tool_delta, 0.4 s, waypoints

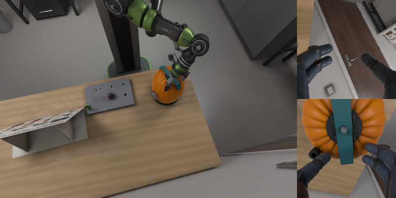R 144 724 374, 1 100 2, 80 -2 60, 56, tips 0 -36 145, 12 39 146, -12 34 146. L 236 749 606, 74 52 -42, 66 -47 58, 48, tips 0 33 145, 12 -32 146, -12 -32 147. Base. Camera 959, 0 93 36, 100 -1 0

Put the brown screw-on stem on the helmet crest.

R500500491500500500499t500500500i500496500m500500500 L500499500500500500501t500500501i500500500m500500500 B501500500
